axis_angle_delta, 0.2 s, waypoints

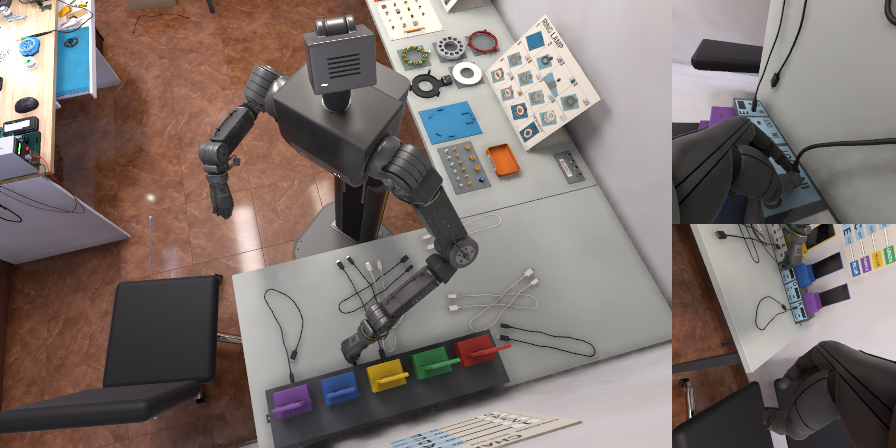R 336 -256 968, 39 -18 -90, 43 90 0, 15, tips 13 20 104, 13 59 105, 5 36 62, -9 33 55, -18 33 50. L 452 345 823, 37 43 -83, -71 70 5, 0, tips 16 -32 104, 13 -50 106, 6 -38 53, -8 -37 47, -18 -35 43. Base. Camera 532 347 2103, -30 -23 -93, -58 82 -1

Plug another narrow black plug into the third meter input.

right position: 0.1 0.1 0.0; rotation: -0.91 0.42 -0.01 0.2; gripper: 1.5; thumb: 0.0 0.0 0.0; index: 0.0 0.0 0.0; middle: 0.0 0.0 0.0; ring: 0.0 0.0 0.0; little: 0.0 0.0 0.0
left position: 0.3 0.5 -0.1; rotation: 0.68 -0.32 0.66 0.4; thumb: 0.1 -3.2 -1.8; index: 0.7 3.3 -2.0; middle: 0.0 0.0 0.0; ring: 0.0 0.0 0.0; little: 0.0 0.0 0.0
